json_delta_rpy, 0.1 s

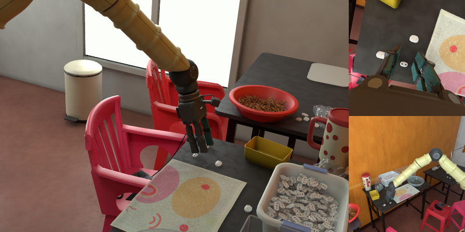R 896 -316 50, 24 -25 -94, -72 -70 0, 39. Camera 319 -1402 764, 36 82 -45, 93 -37 7

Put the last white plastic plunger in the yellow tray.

{"arm": {"position": {"x": -0.5, "y": -0.1, "z": -6.2}, "rotation": {"roll": 0.0, "pitch": 0.0, "yaw": 0.4}, "grip": 0.28}}
